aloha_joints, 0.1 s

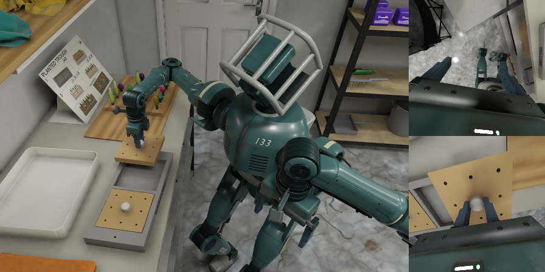R joints 99 107 -92 134 -88 96 -100, 254 -414 112, 0 -1 -100, -80 -60 0, 30. L joints 138 59 -94 111 -52 114 -120, 320 259 352, 0 0 -100, 0 -100 0, 110. Torso joints 363. Base. Camera 727 416 960, -54 -53 -66, -71 70 2
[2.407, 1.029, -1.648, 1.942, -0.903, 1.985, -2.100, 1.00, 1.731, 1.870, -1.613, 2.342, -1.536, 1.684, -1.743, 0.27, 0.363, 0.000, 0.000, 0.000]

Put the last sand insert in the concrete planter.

[2.406, 1.030, -1.648, 1.943, -0.903, 1.985, -2.100, 1.00, 1.713, 1.673, -1.601, 2.333, -1.504, 1.660, -1.563, 0.00, 0.362, 0.000, 0.000, 0.000]
